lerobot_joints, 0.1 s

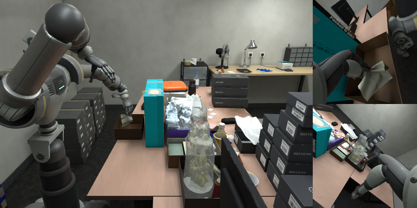R joints 137 14 -83 131 -79 92 -62, 294 54 542, 0 0 -100, 100 0 0, 81, tips 13 -10 103, 18 89 104, 3 90 105, -11 90 102, -24 88 86. L joints 35 82 -84 45 165 -70 -130, 286 639 124, 1 -1 -100, -51 86 -1, 0, tips 13 -35 105, 19 -45 107, 2 -40 106, -11 -38 103, -23 -40 91. Torso joints 314. Camera 546 -826 773, -2 93 -36, 100 2 -2
{"right_j1.pos": 137.0, "right_j2.pos": 13.7, "right_j3.pos": -82.7, "right_j4.pos": 130.6, "right_j5.pos": -79.1, "right_j6.pos": 92.2, "right_j7.pos": -62.4, "right_grip.pos": 100, "right_thumb_x.pos": 12.5, "right_thumb_y.pos": -10.3, "right_thumb_z.pos": 103.3, "right_index_x.pos": 17.8, "right_index_y.pos": 89.0, "right_index_z.pos": 104.3, "right_middle_x.pos": 3.3, "right_middle_y.pos": 89.6, "right_middle_z.pos": 105.3, "right_ring_x.pos": -10.6, "right_ring_y.pos": 89.9, "right_ring_z.pos": 102.2, "right_little_x.pos": -23.7, "right_little_y.pos": 87.8, "right_little_z.pos": 85.8, "left_j1.pos": 35.4, "left_j2.pos": 82.1, "left_j3.pos": -84.3, "left_j4.pos": 45.0, "left_j5.pos": 164.6, "left_j6.pos": -70.3, "left_j7.pos": -129.7, "left_grip.pos": 0, "left_thumb_x.pos": 13.4, "left_thumb_y.pos": -35.0, "left_thumb_z.pos": 105.3, "left_index_x.pos": 19.2, "left_index_y.pos": -45.5, "left_index_z.pos": 106.5, "left_middle_x.pos": 1.8, "left_middle_y.pos": -39.5, "left_middle_z.pos": 105.6, "left_ring_x.pos": -10.5, "left_ring_y.pos": -37.9, "left_ring_z.pos": 102.5, "left_little_x.pos": -23.4, "left_little_y.pos": -39.9, "left_little_z.pos": 91.3, "t1.pos": 313.6}

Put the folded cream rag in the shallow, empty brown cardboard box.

{"right_j1.pos": 136.9, "right_j2.pos": 13.6, "right_j3.pos": -82.8, "right_j4.pos": 130.7, "right_j5.pos": -79.2, "right_j6.pos": 92.2, "right_j7.pos": -62.3, "right_grip.pos": 100, "right_thumb_x.pos": 12.5, "right_thumb_y.pos": -10.3, "right_thumb_z.pos": 103.3, "right_index_x.pos": 17.8, "right_index_y.pos": 89.0, "right_index_z.pos": 104.3, "right_middle_x.pos": 3.3, "right_middle_y.pos": 89.6, "right_middle_z.pos": 105.3, "right_ring_x.pos": -10.6, "right_ring_y.pos": 89.9, "right_ring_z.pos": 102.2, "right_little_x.pos": -23.7, "right_little_y.pos": 87.8, "right_little_z.pos": 85.8, "left_j1.pos": 28.9, "left_j2.pos": 75.3, "left_j3.pos": -77.0, "left_j4.pos": 38.0, "left_j5.pos": 162.3, "left_j6.pos": -70.2, "left_j7.pos": -130.9, "left_grip.pos": 1, "left_thumb_x.pos": 16.7, "left_thumb_y.pos": -66.8, "left_thumb_z.pos": 88.2, "left_index_x.pos": 15.3, "left_index_y.pos": -24.1, "left_index_z.pos": 96.4, "left_middle_x.pos": 4.7, "left_middle_y.pos": -30.5, "left_middle_z.pos": 100.6, "left_ring_x.pos": -10.5, "left_ring_y.pos": -38.6, "left_ring_z.pos": 102.5, "left_little_x.pos": -23.4, "left_little_y.pos": -39.7, "left_little_z.pos": 91.2, "t1.pos": 314.3}
